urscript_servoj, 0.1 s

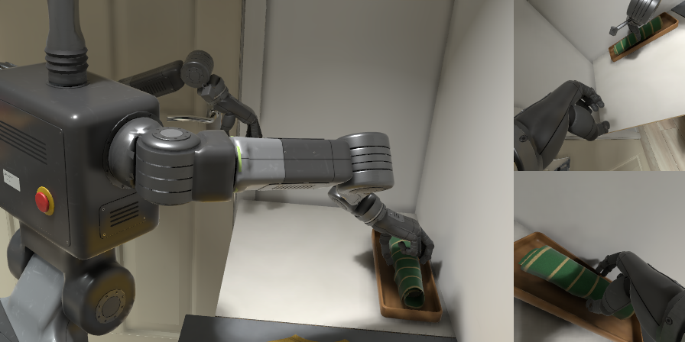R joints 88 33 -125 74 -137 70 -59, 603 -366 52, 14 -20 -97, 56 -79 24, 57, tips 15 11 125, 24 82 126, 6 83 126, -10 40 66, -21 39 60. L joints 63 31 -54 103 58 -78 17, 506 65 214, 0 0 -100, -75 66 0, 29, tips 15 -25 124, 21 -68 125, 4 -68 125, -12 -69 122, -27 -71 109. Torso joints 321. Base. Camera -547 -852 818, 70 57 -43, 65 -76 5
servoj([1.5354, 0.5810, -2.1843, 1.2839, -2.3866, 1.2273, -1.0283]) # right
rq_move(105) # right
set_thumb([0.015, 0.011, 0.125]) # right
set_index([0.024, 0.082, 0.126]) # right
set_middle([0.006, 0.083, 0.126]) # right
set_ring([-0.010, 0.040, 0.066]) # right
set_little([-0.021, 0.039, 0.060]) # right
servoj([1.0958, 0.5368, -0.9362, 1.7908, 1.0081, -1.3687, 0.2929]) # left
rq_move(179) # left
set_thumb([0.015, -0.025, 0.124]) # left
set_index([0.021, -0.068, 0.125]) # left
set_middle([0.004, -0.068, 0.125]) # left
set_ring([-0.012, -0.069, 0.122]) # left
set_little([-0.027, -0.071, 0.109]) # left
set_torso([0.321])
set_base([0.000, 0.000, 0.0000])

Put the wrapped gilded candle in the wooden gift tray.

servoj([1.6027, 0.6058, -2.1739, 1.4016, -2.3673, 1.3126, -1.0225]) # right
set_index([0.024, 0.083, 0.126]) # right
set_little([-0.021, 0.039, 0.059]) # right
set_ring([-0.013, -0.069, 0.122]) # left
set_little([-0.028, -0.070, 0.109]) # left
set_base([0.000, 0.000, -0.0001])
